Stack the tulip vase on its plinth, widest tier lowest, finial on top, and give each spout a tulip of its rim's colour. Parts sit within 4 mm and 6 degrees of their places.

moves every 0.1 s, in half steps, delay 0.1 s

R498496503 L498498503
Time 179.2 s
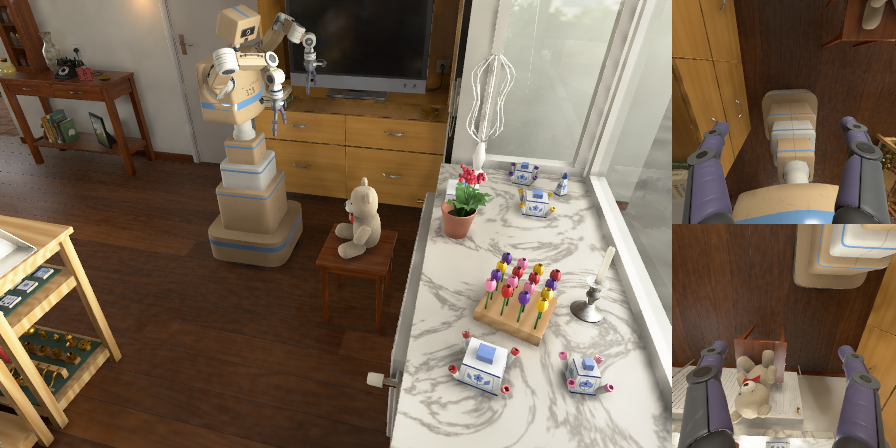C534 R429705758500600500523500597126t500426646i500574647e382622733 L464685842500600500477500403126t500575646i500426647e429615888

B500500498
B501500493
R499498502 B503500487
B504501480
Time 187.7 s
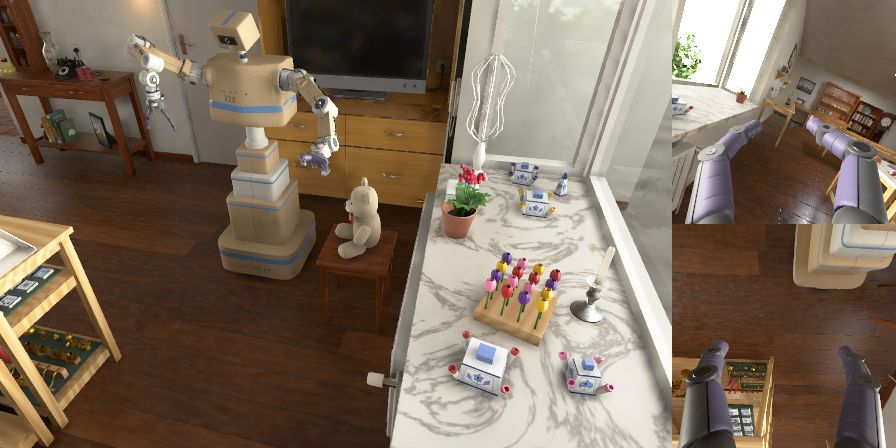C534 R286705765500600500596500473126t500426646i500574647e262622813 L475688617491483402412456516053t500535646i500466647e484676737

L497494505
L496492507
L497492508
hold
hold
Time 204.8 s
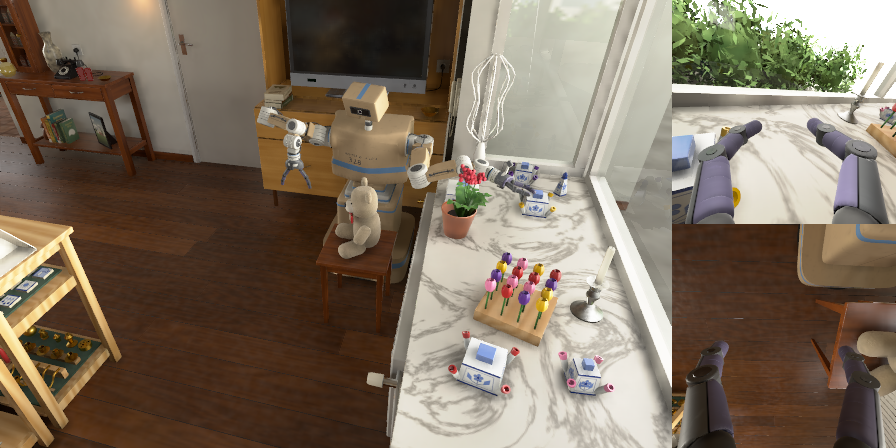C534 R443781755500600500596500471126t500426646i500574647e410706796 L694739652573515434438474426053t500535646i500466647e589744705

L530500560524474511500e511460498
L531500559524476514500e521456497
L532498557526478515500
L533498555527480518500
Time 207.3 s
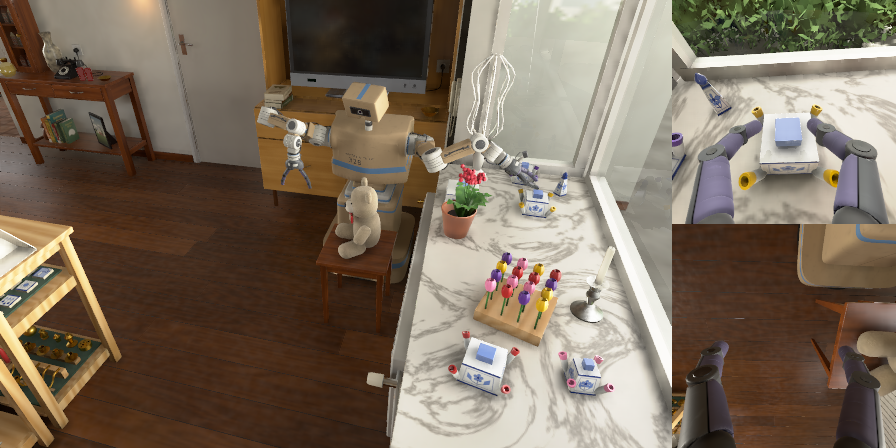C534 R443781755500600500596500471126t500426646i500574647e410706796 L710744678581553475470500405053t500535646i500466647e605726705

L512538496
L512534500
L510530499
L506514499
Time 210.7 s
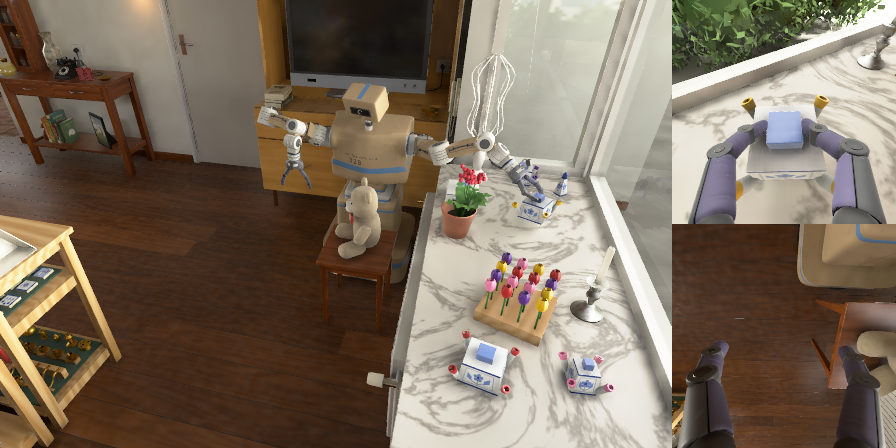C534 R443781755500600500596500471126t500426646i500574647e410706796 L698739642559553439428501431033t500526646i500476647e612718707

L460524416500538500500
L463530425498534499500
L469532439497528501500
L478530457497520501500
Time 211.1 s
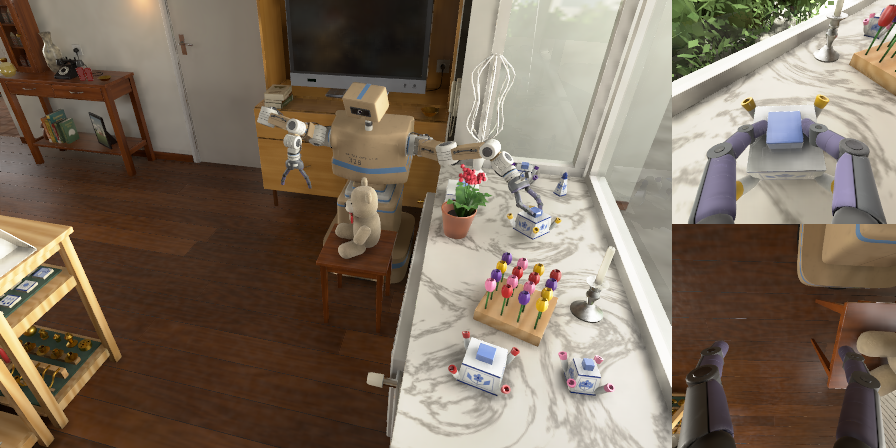C534 R443781754500600500596500471126t500426646i500574647e410706796 L690745623541554426412501452033t500526646i500476647e620719708

L486524474497514501500
L492514490
L498502499500502500500
L498496503
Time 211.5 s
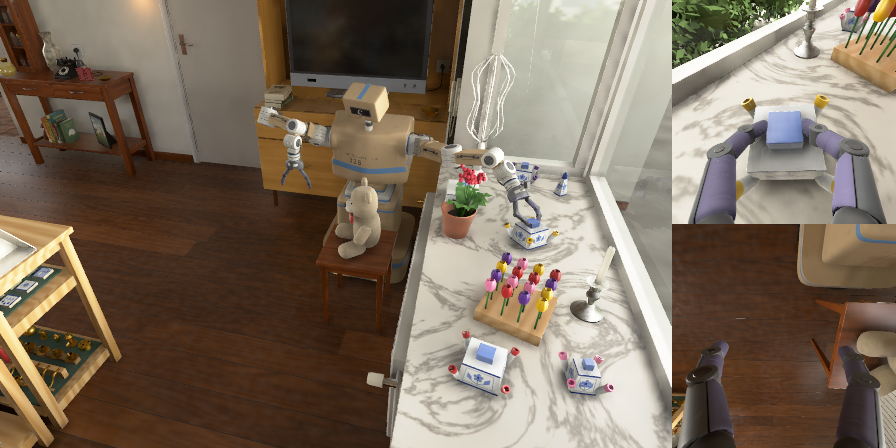C534 R443781754500600500596500471126t500426646i500574647e410706796 L687751616533553422408500461033t500526646i500476647e624722708

hold
L498496503
hold
hold
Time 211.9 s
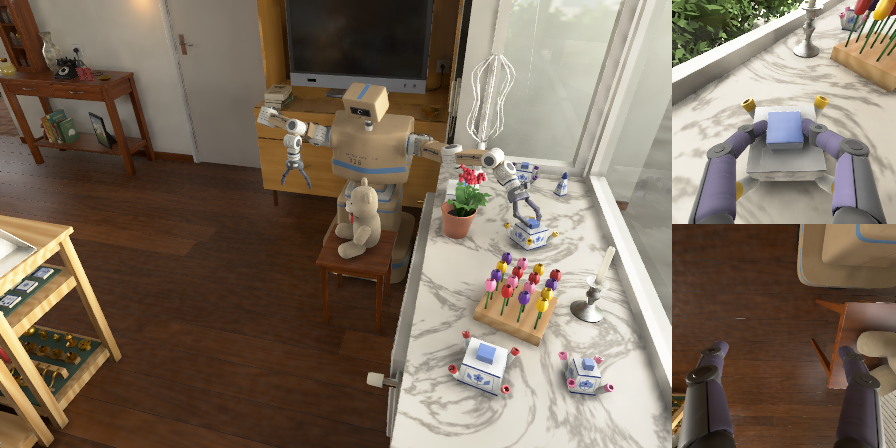C534 R443781755500600500596500471126t500426646i500574647e410706796 L687751616532553422408500462033t500526646i500476647e625722708

hold
hold
hold
L496492507
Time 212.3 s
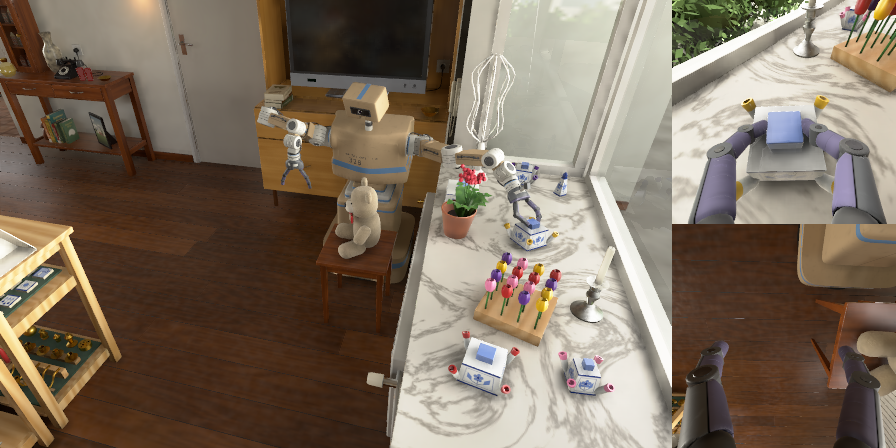C534 R443781755500600500596500471126t500426646i500574647e410706796 L687751616532553422408500462033t500526646i500476647e625722708

hold
hold
hold
hold
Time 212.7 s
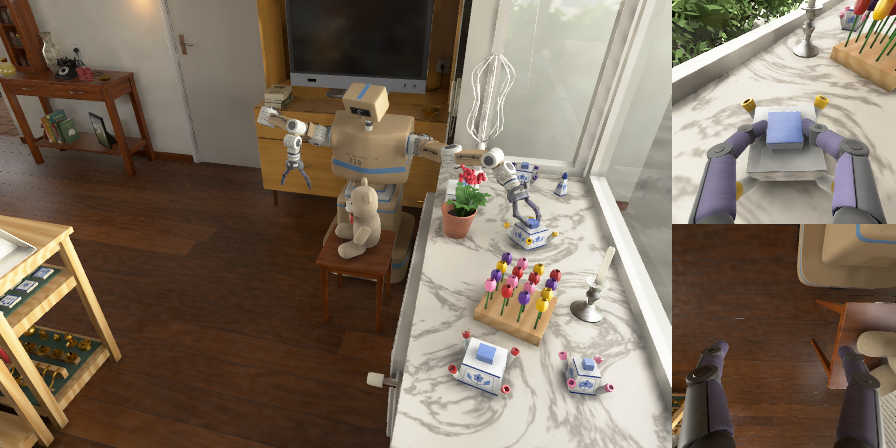C534 R443781755500600500596500471126t500426646i500574647e410706796 L686751616532553422408500462033t500526646i500476647e624722708

L498498503
L498502503
L498504503
L498504503
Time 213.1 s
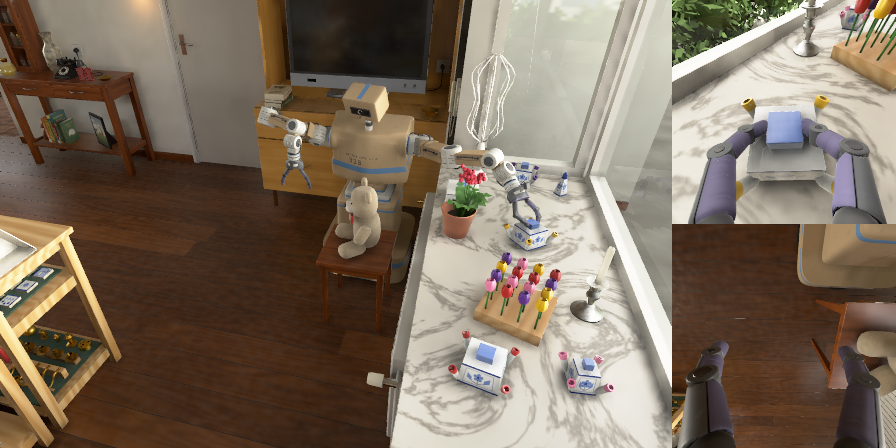C534 R443781755500600500596500471126t500426646i500574647e410706796 L686752616533554422408500462033t500526646i500476647e624723708

L497504505
L497504505
L499506504
L499508504
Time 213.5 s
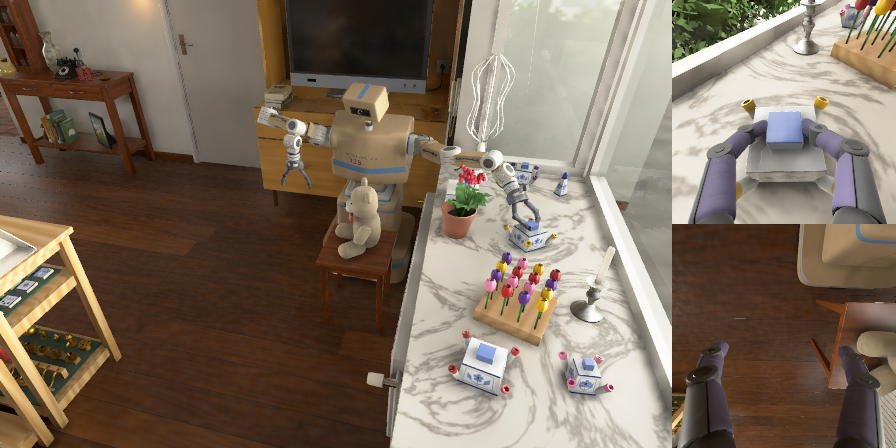C534 R443781755500600500596500471126t500426646i500574647e410706796 L686754616532553422408500462033t500526646i500476647e623724707

L499494504
hold
hold
hold
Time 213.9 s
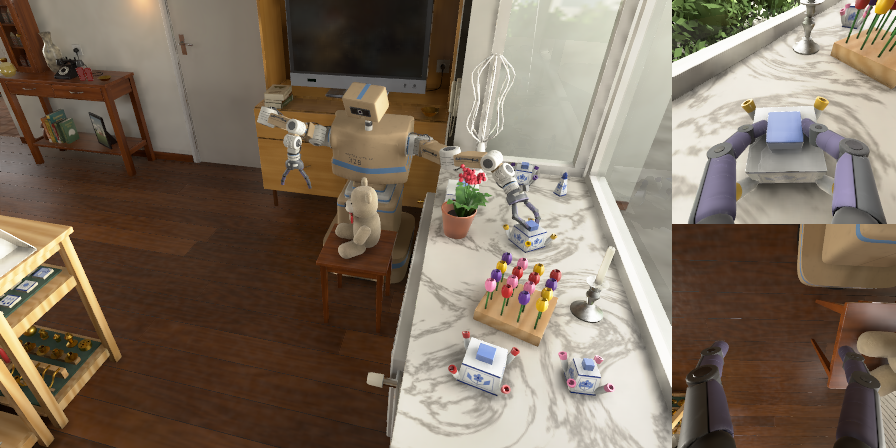C534 R443781754500600500596500471126t500426646i500574647e410706796 L686754616532553422408500462033t500526646i500476647e623724707

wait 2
L501496503t500488497i500518494
Lt500501500i500501500
Lt500502500i500498500
Lt500504500i500496500
Lt500506500i500491500
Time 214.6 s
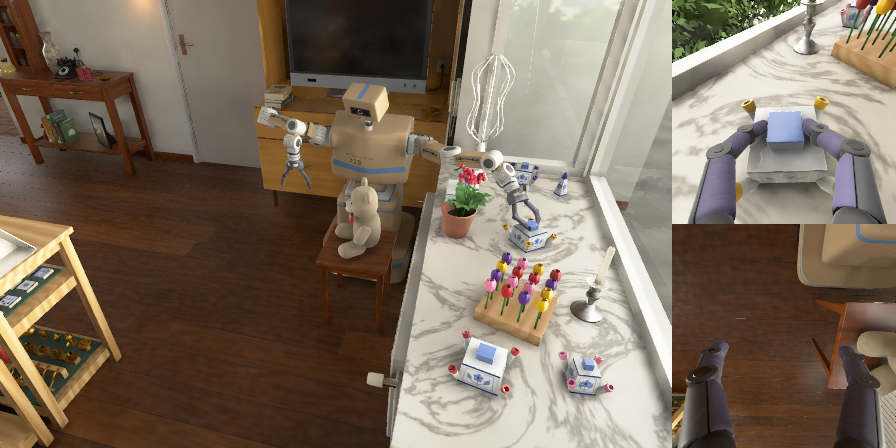C534 R443781755500600500596500471126t500426646i500574647e410706796 L686753616533553422408500462037t500529646i500475647e623724707

Lt500507500
Lt500503500i500495500
hold
hold
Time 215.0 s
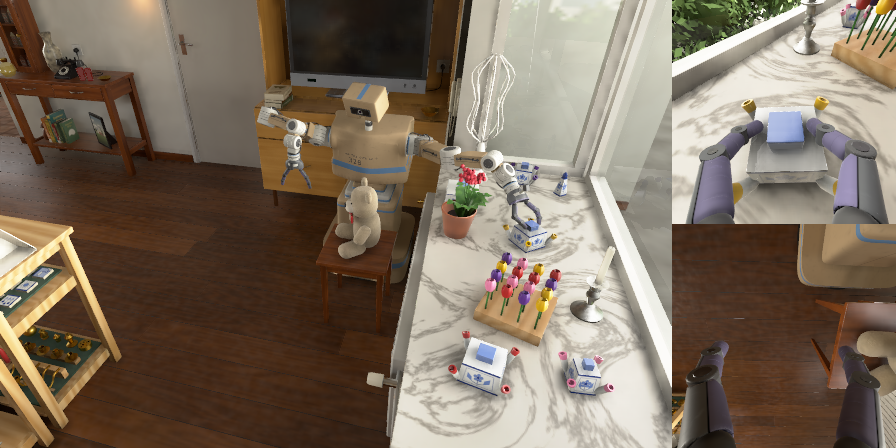C534 R443781755500600500596500471126t500426646i500574647e410706796 L686753616533553422408500462050t500534646i500467647e623724707

Lt500499500
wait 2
L496476509t500497499i500504499
L495456516t500494499i500509498
L498452521498500499500t500498500i500503500
L507462522494498498500i500499501
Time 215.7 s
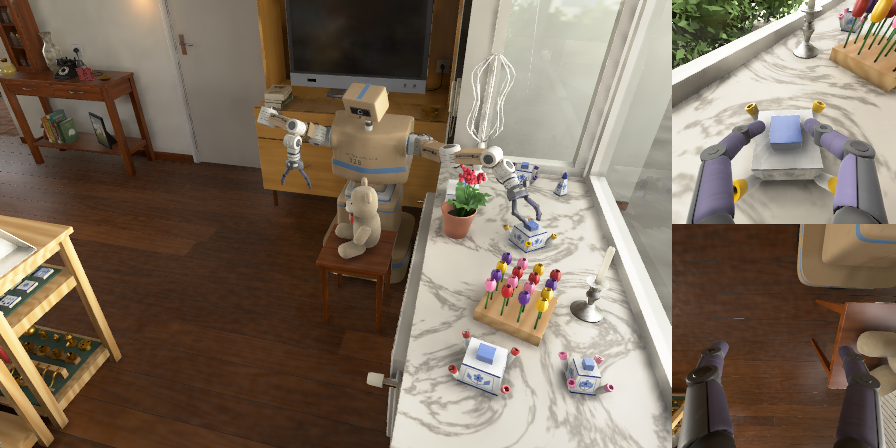C534 R443781755500600500596500471126t500426646i500574647e410706796 L686748618533553422408500462042t500530645i500472646e623722708

L526474529489494498500i500496501
L544478539482490498500
L564484552475486498500
L577492561472482496500
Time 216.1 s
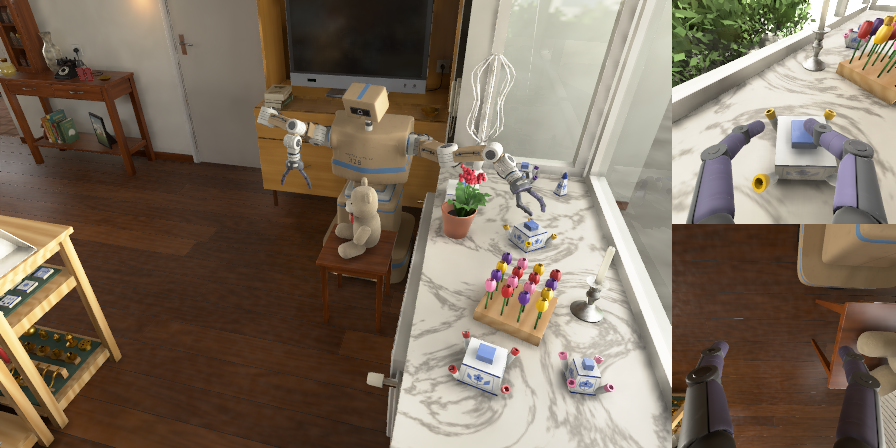C534 R443781755500600500596500471126t500426646i500574647e410706796 L693743624537545419410497457045t500531646i500469647e620721707

L589500565470478495500
L590504567470476495500
L588508570470472495500
L582510568473472494500e508512498
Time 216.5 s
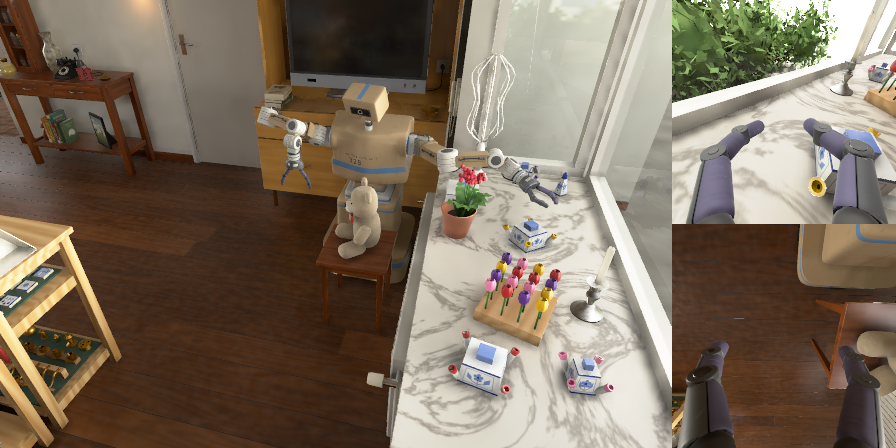C534 R443781755500600500596500471126t500426646i500574647e410706796 L712743638552526418417489445046t500531646i500469647e620726706

L578512568477468495500e509508504
L573514567481466497500e512506500
L563516565484464499500e507506500
L551516560488462500500e503508499
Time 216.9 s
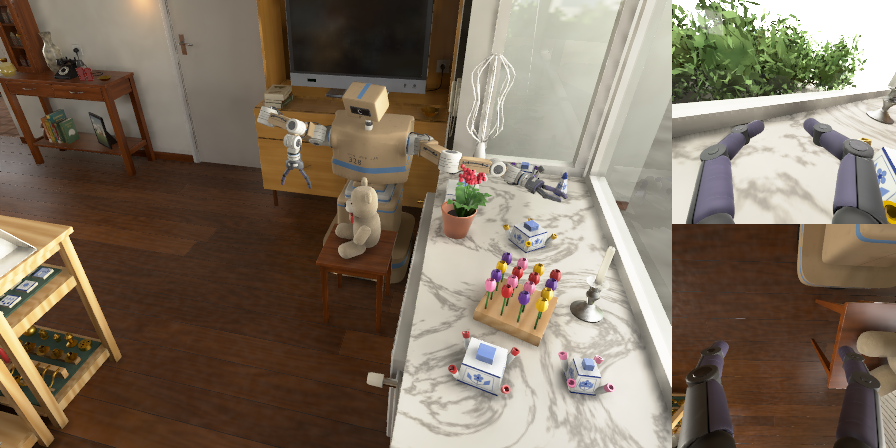C534 R443781755500600500596500471126t500426646i500574647e410706796 L729747652570512429432481429046t500531646i500469647e622728706

L542512556492460502500e498506499
L533514555494460506500e494502498
L524512551497460508500
L518512550499460509500
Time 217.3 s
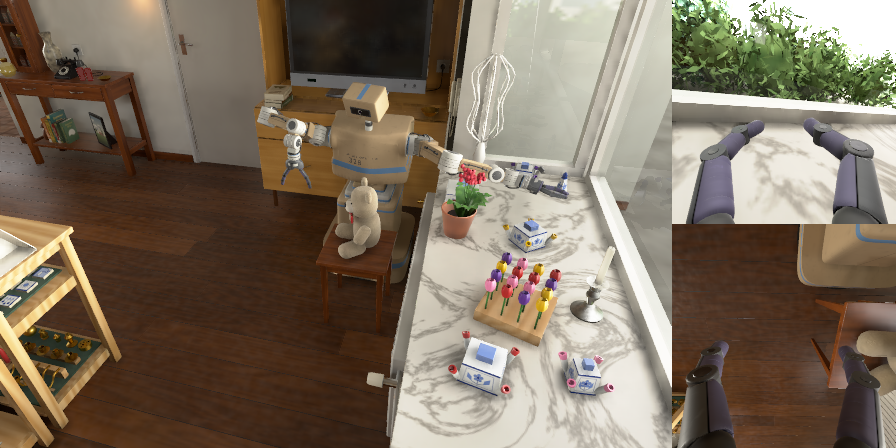C534 R443781755500600500596500471126t500426646i500574647e410706796 L738750664586511450454476415046t500531646i500469647e623728706

L513508547502462508500
L506506545501462510500
L502504544501462510500
L499502545502462511500
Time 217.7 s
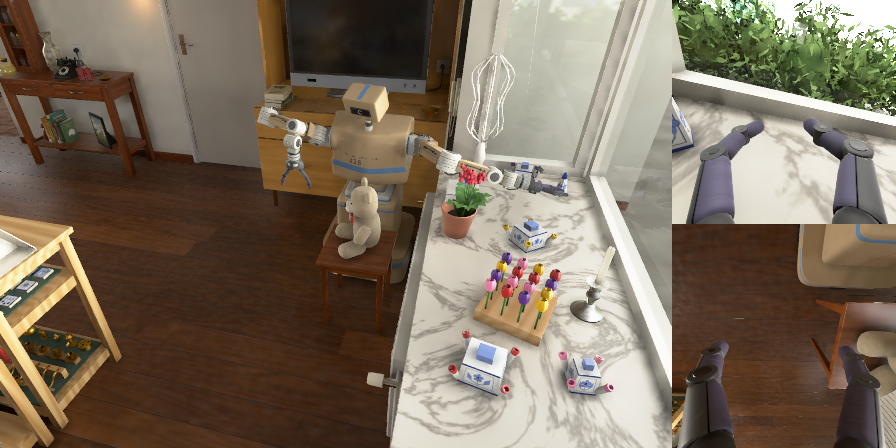C534 R443781755500600500596500471126t500426646i500574647e410706796 L740753675596517476481474405046t500531646i500469647e621728706

L496500546501462513500
L494498546501462513500
L493494548503462514500
L491492549503464514500
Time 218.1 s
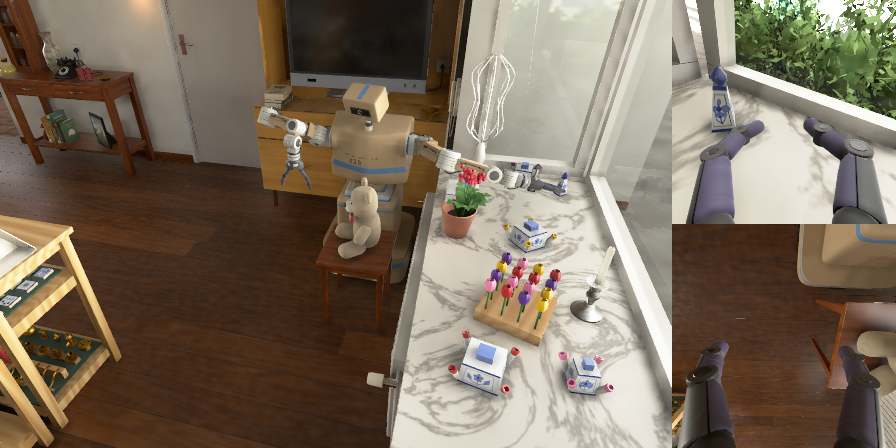C534 R443781755500600500596500471126t500426646i500574647e410706796 L740754684597526502509474404046t500531646i500469647e620726706

L489490550501462513500
L486488551502462511500
L484482554502462511500
L483480558503464514500
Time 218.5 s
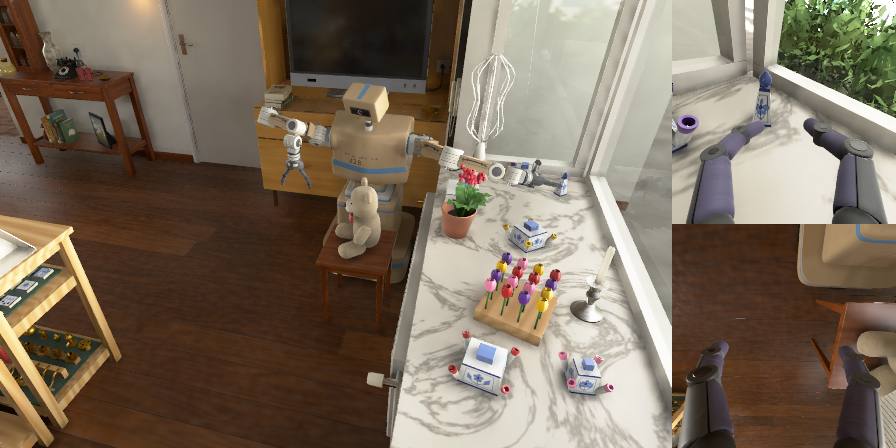C534 R443781755500600500596500471126t500426646i500574647e410706796 L737753695590534528537478410046t500531646i500469647e623724707

L480476559503464514500
L478474562502462511500
L479472565502462511500
L478470567503464514500
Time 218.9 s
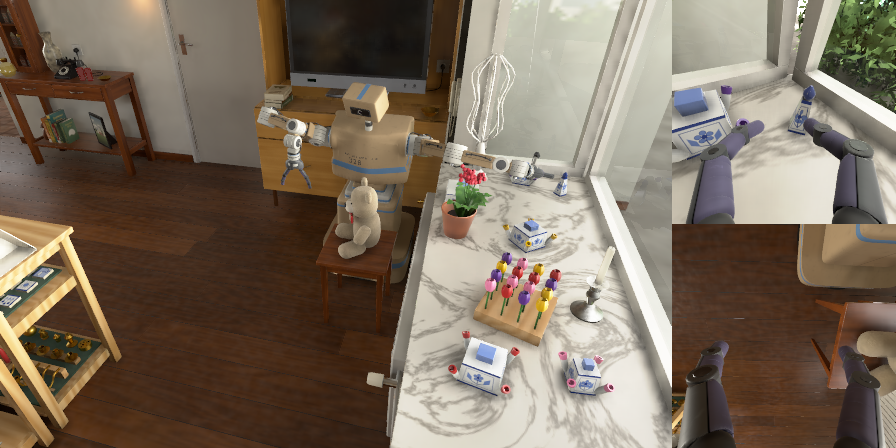C534 R443781755500600500596500471126t500426646i500574647e410706796 L733749708576541551561484423046t500531646i500469647e628721710

L474468572503462514500
L473468573503462514500
L476470573503464514500
L477474571501468513500
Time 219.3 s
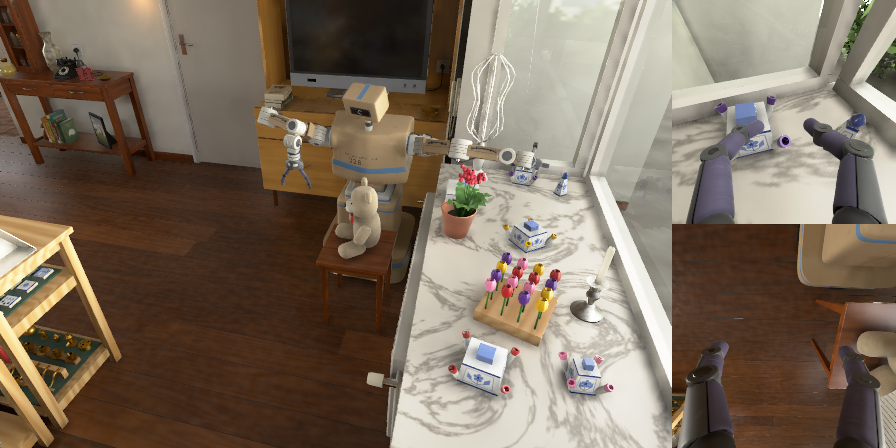C534 R443781755500600500596500471126t500426646i500574647e410706796 L727743723554547570581493442046t500531646i500469647e634717713

L480482563501472510500
L485490552502478508500
L491502539501486506500
L494510527501492503500
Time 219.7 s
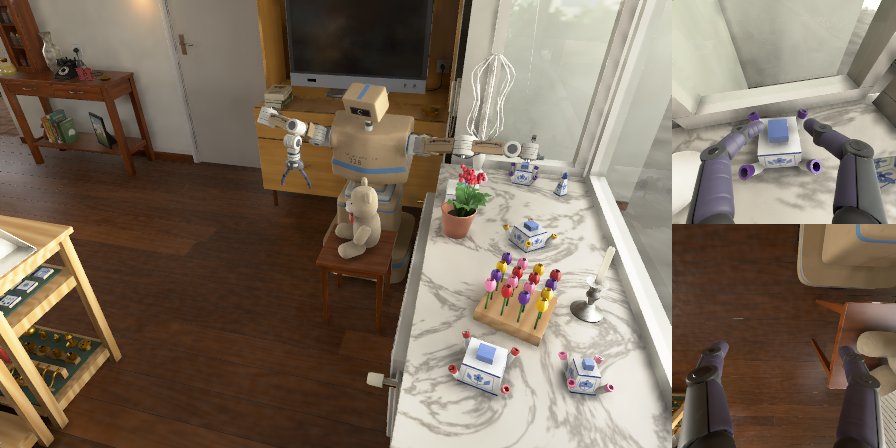C534 R443781755500600500596500471126t500426646i500574647e410706796 L723740736537550578590499457046t500531646i500469647e639715717

L496508517
hold
L499498504
hold
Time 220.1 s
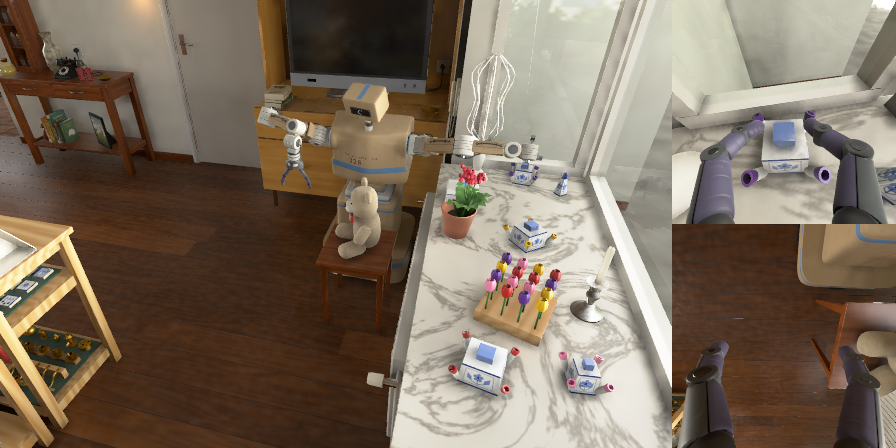C534 R443781755500600500596500471126t500426646i500574647e410706796 L723742738535550579591500459046t500531646i500469647e639715717

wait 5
L497498501
hold
hold
L499496502
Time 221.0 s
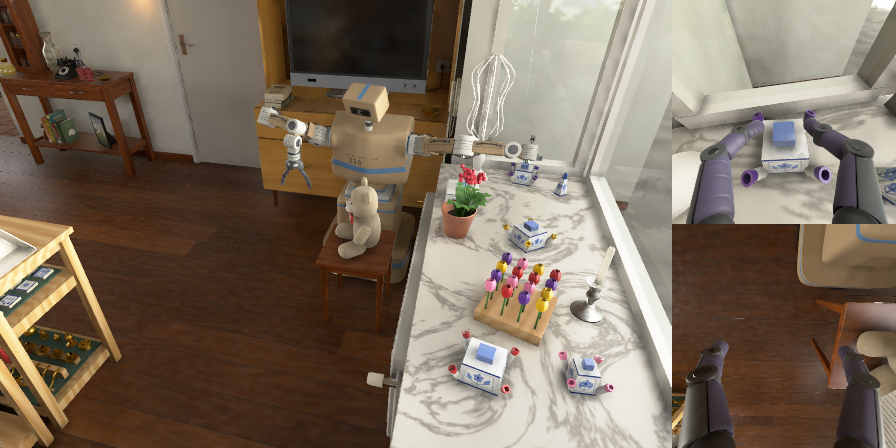C534 R443781755500600500596500471126t500426646i500574647e410706796 L723742738535550579591500459046t500531646i500469647e639715717

hold
L501500503
L500516507500498500500
L500534512
L502540516499498502500
L502536516
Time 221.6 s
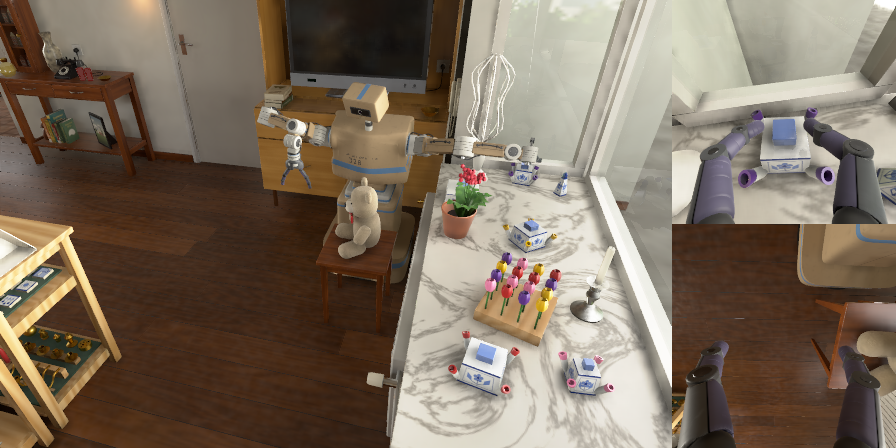C534 R443781755500600500596500471126t500426646i500574647e410706796 L723746739535549580592500460046t500531646i500469647e639716716

L503530514
L502526511
L502514508
hold
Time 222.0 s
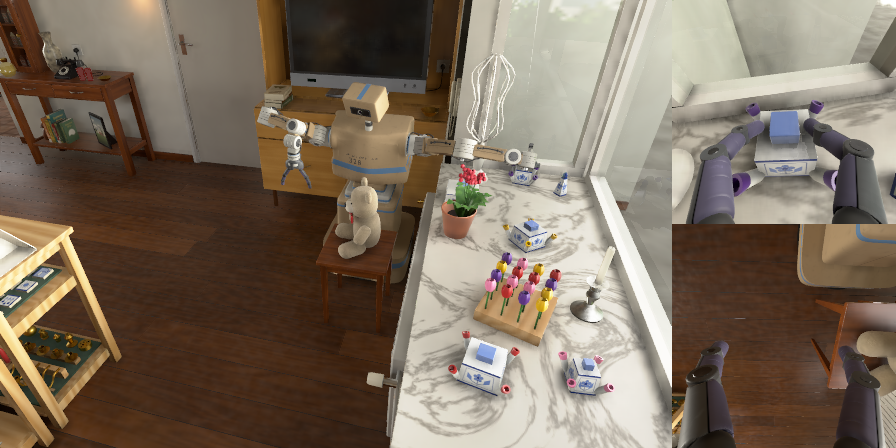C534 R443781755500600500596500471126t500426646i500574647e410706796 L724754742534550580592501461046t500531646i500469647e640718716

hold
hold
Lt500495500i500505500
hold
Lt500495500i500505500
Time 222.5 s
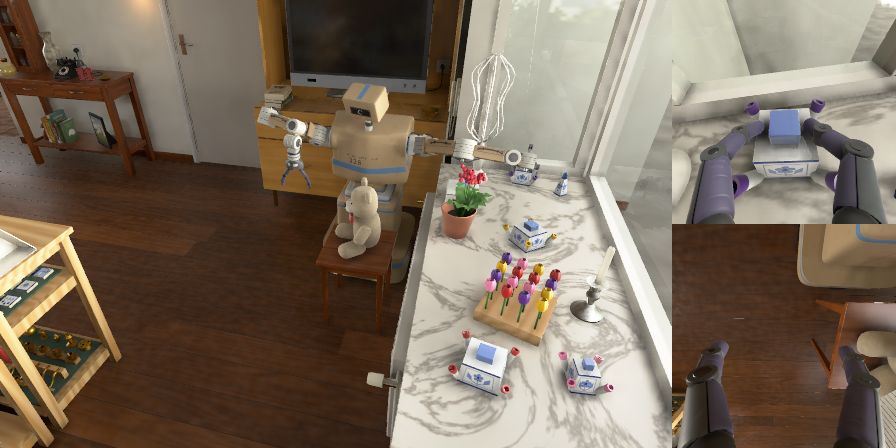C534 R443781755500600500596500471126t500426646i500574647e410706796 L724755742534550580592501461044t500530646i500469647e640718716

Lt500495500i500505500
Lt500495500i500505500
Lt500498500i500505500
Lt500501500i500505500
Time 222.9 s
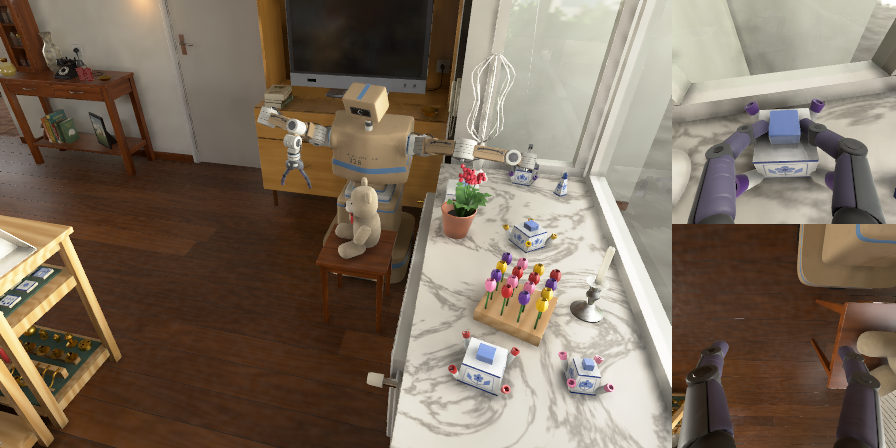C534 R443781755500600500596500471126t500426646i500574647e410706796 L724755742534550580592501461032t500525646i500476647e640718716

Lt500494498i500507498
Lt500485495i500519493
Lt500476491i500529487
Lt500476490i500532485
Lt500476490i500532485
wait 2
L497480501
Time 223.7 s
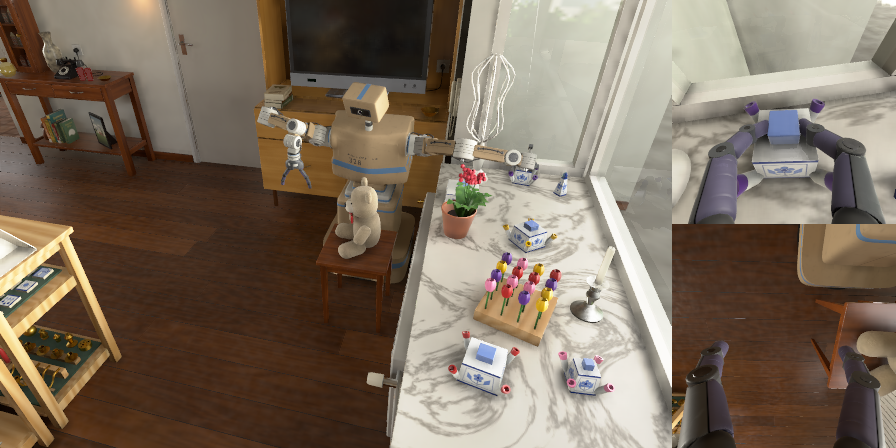C534 R443781755500600500596500471126t500426646i500574647e410706796 L724755742534550580592501461027t500522646i500478646e640718716

L498464496
L497460483501506498500
L494466465500514500500
L492472440500524500500
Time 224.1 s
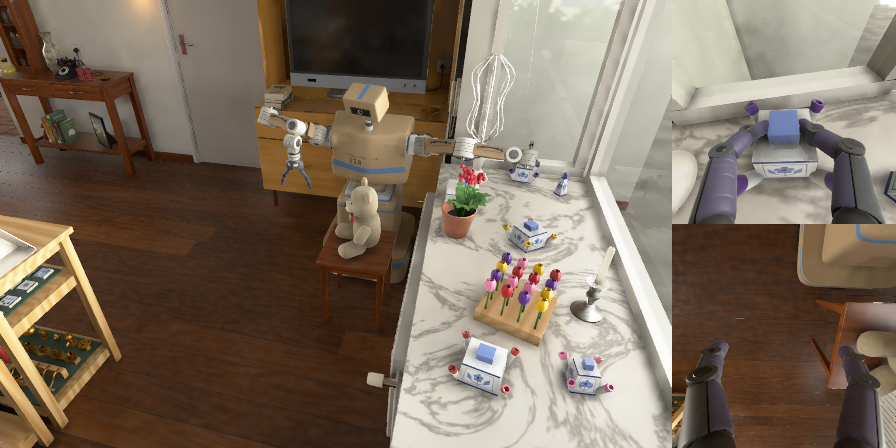C534 R443781755500600500596500471126t500426646i500574647e410706796 L724750740535550579591501459027t500522646i500478646e639717716

L490476421498530499500
L489480411498534499500
L491482405500538500500
L493486405500538500500
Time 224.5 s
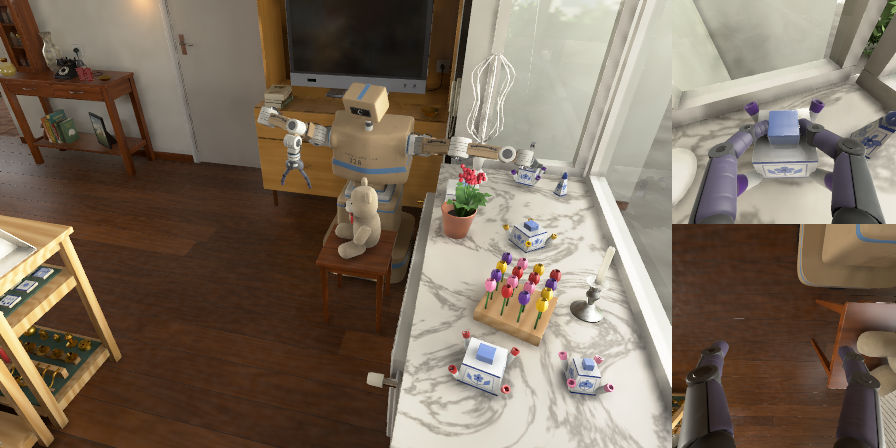C534 R443781754500600500596500471126t500426646i500574647e410706796 L723746724550550570581500442027t500522646i500478646e632715713

L494488407500538500500
L497488407500538500500
L498490408500538500500
L501492415498538499500
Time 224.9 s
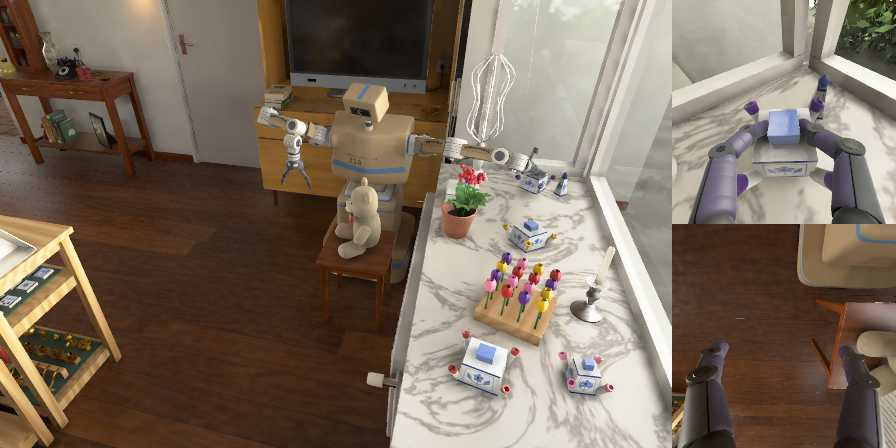C534 R443781755500600500596500471126t500426646i500574647e410706796 L722744703568550554562501421027t500522646i500478646e627715711

L506492415498540499500
L508494419500540500500
L513496425500538500500
L516498429497538501500
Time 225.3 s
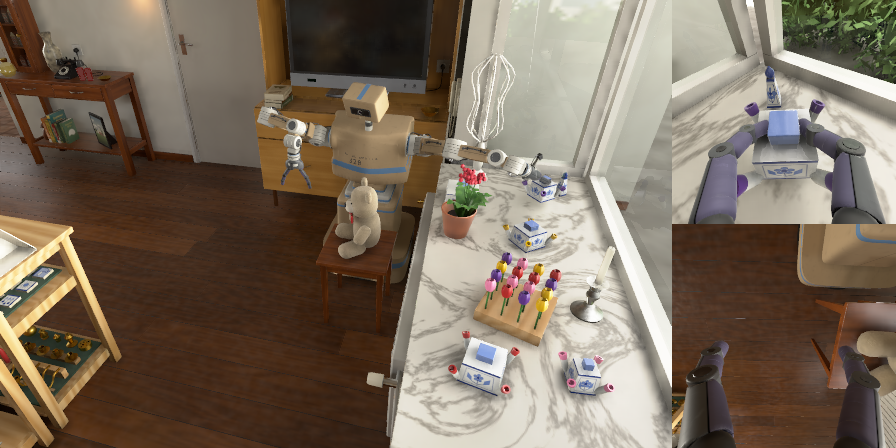C534 R443781755500600500596500471126t500426646i500574647e410706796 L724743684580550533538501407027t500522646i500478646e627716711

L516498432497538501500
L518498440498538499500
L519498446498540499500
L518500454500540500500
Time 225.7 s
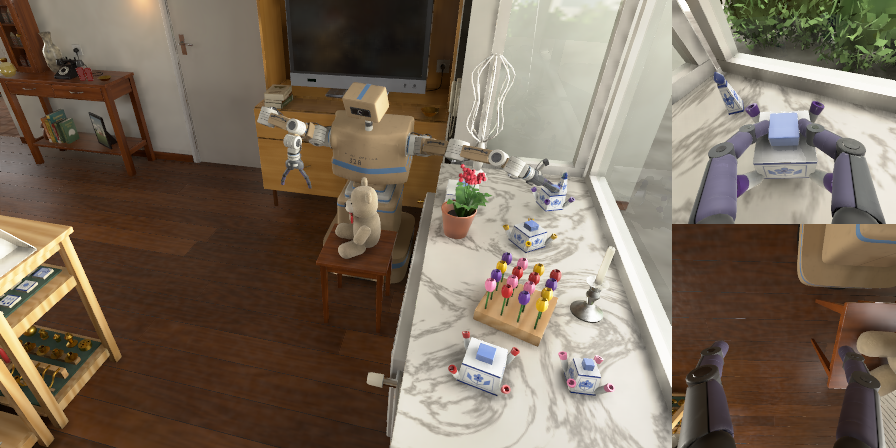C534 R443781755500600500596500471126t500426646i500574647e410706796 L728744668586550510511500401027t500522646i500478646e630717712

L516500461500540500500
L511500469498538499500
L506500476498538499500e492480504
L499498483500540500500e491476506
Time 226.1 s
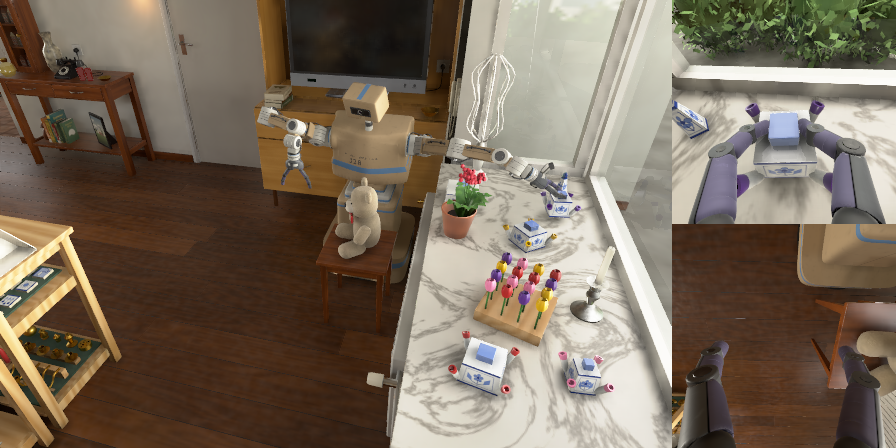C534 R443781755500600500596500471126t500426646i500574647e410706796 L731746658585550486483501401027t500522646i500478646e631716713

L494498491500538500500e494478506
L489498495500538500500
L484496499500538500500
L481496504499538502500
